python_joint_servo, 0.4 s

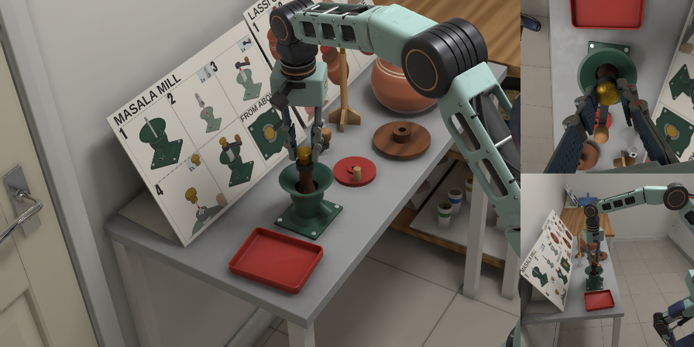R joints 4 40 0 69 0 71 -131, 630 -49 176, 0 0 -100, 80 60 0, 30. Torso joints 328. Camera -358 805 1202, 62 -46 -64, -65 -75 -9
arm.servo_j([0.078, 0.696, -0.002, 1.202, -0.003, 1.237, -2.288])
arm.gripper.move(0.030)
torso.move(0.328)

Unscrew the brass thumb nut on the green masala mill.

arm.servo_j([0.078, 0.700, -0.002, 1.198, -0.003, 1.239, -2.288])
arm.gripper.move(0.041)
